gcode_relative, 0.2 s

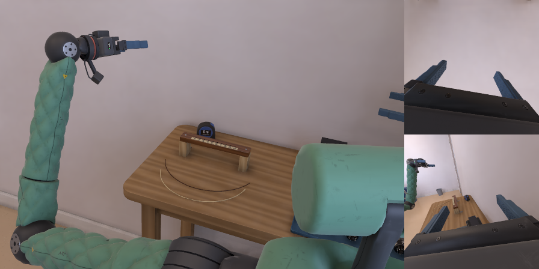R 844 -72 312, 27 96 -7, 96 -26 12, 110. L 632 669 418, 87 -47 -12, 41 84 -35, 110. Camera -387 105 780, 83 27 -49, 34 -94 7

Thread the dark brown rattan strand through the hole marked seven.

T1 G91 G1 X0.0 Y-0.9 Z0.5
T2 G91 G1 X1.6 Y-34.5 Z-16.1 A5.0 B4.1 C-2.9 S110.0
